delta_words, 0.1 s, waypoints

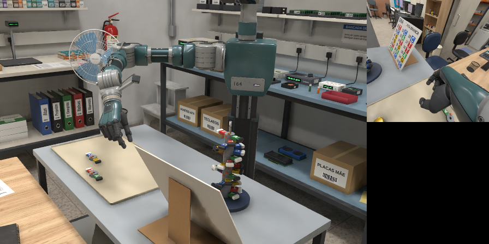R -176 457 1103, 41 91 -10, -22 -1 -97, 24, tips 16 20 124, 15 74 125, 6 44 74, -10 40 66, -21 40 59. Base. Camera 1457, 1 33 94, 100 -2 0

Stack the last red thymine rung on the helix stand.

R left 39 down 18 away 12 ccw 1 close 1t500500500m500500500r500500500l500500500 B500500500
